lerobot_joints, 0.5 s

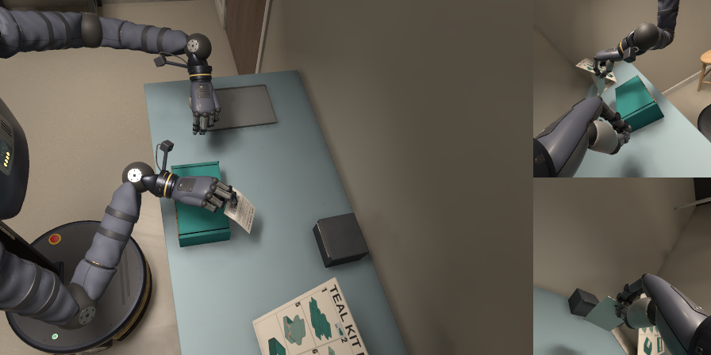R joints 18 13 -49 111 -63 -84 69, 555 -127 1035, 71 -34 -62, 54 -30 79, 0, tips 15 44 123, 24 54 124, 5 55 124, -10 43 56, -22 41 51. L joints 47 39 -45 85 102 -76 -58, 520 134 985, -9 -24 -97, -4 97 -24, 0, tips 15 -40 123, 24 -48 125, 6 -48 124, -10 -42 61, -22 -40 55. Torso joints 778. Camera 429 -511 1873, 24 45 -86, 96 -25 14
{"right_j1.pos": 17.9, "right_j2.pos": 12.6, "right_j3.pos": -49.1, "right_j4.pos": 111.3, "right_j5.pos": -62.7, "right_j6.pos": -83.7, "right_j7.pos": 69.5, "right_grip.pos": 0, "right_thumb_x.pos": 14.6, "right_thumb_y.pos": 43.9, "right_thumb_z.pos": 123.0, "right_index_x.pos": 23.6, "right_index_y.pos": 53.7, "right_index_z.pos": 124.1, "right_middle_x.pos": 5.2, "right_middle_y.pos": 54.9, "right_middle_z.pos": 123.9, "right_ring_x.pos": -9.7, "right_ring_y.pos": 43.2, "right_ring_z.pos": 56.1, "right_little_x.pos": -21.6, "right_little_y.pos": 41.4, "right_little_z.pos": 50.9, "left_j1.pos": 46.7, "left_j2.pos": 39.3, "left_j3.pos": -45.1, "left_j4.pos": 85.4, "left_j5.pos": 102.3, "left_j6.pos": -75.7, "left_j7.pos": -58.2, "left_grip.pos": 0, "left_thumb_x.pos": 15.1, "left_thumb_y.pos": -39.5, "left_thumb_z.pos": 123.2, "left_index_x.pos": 23.6, "left_index_y.pos": -47.8, "left_index_z.pos": 124.9, "left_middle_x.pos": 6.0, "left_middle_y.pos": -48.4, "left_middle_z.pos": 124.3, "left_ring_x.pos": -10.0, "left_ring_y.pos": -41.5, "left_ring_z.pos": 60.5, "left_little_x.pos": -21.6, "left_little_y.pos": -40.3, "left_little_z.pos": 55.0, "t1.pos": 778.3}

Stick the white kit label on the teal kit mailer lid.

{"right_j1.pos": 9.9, "right_j2.pos": 23.0, "right_j3.pos": -59.3, "right_j4.pos": 118.6, "right_j5.pos": -76.0, "right_j6.pos": -71.6, "right_j7.pos": 80.6, "right_grip.pos": 0, "right_thumb_x.pos": 14.9, "right_thumb_y.pos": 58.1, "right_thumb_z.pos": 117.0, "right_index_x.pos": 21.3, "right_index_y.pos": 46.0, "right_index_z.pos": 121.1, "right_middle_x.pos": 5.1, "right_middle_y.pos": 47.0, "right_middle_z.pos": 120.0, "right_ring_x.pos": -9.8, "right_ring_y.pos": 43.4, "right_ring_z.pos": 56.0, "right_little_x.pos": -21.4, "right_little_y.pos": 41.4, "right_little_z.pos": 50.8, "left_j1.pos": 47.1, "left_j2.pos": 35.3, "left_j3.pos": -47.0, "left_j4.pos": 85.9, "left_j5.pos": 98.9, "left_j6.pos": -73.2, "left_j7.pos": -54.9, "left_grip.pos": 0, "left_thumb_x.pos": 15.8, "left_thumb_y.pos": -42.4, "left_thumb_z.pos": 122.2, "left_index_x.pos": 24.2, "left_index_y.pos": -49.8, "left_index_z.pos": 124.8, "left_middle_x.pos": 6.0, "left_middle_y.pos": -48.2, "left_middle_z.pos": 124.2, "left_ring_x.pos": -10.1, "left_ring_y.pos": -41.8, "left_ring_z.pos": 60.5, "left_little_x.pos": -20.5, "left_little_y.pos": -40.2, "left_little_z.pos": 54.2, "t1.pos": 778.8}
